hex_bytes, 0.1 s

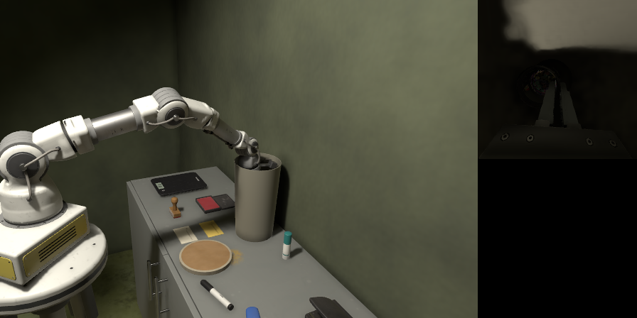R 87 683 1184, 20 98 1, 23 -3 -97, 9. Camera 783, 1 38 92, 100 -3 0

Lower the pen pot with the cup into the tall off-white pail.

7FB8048218087F780EE89
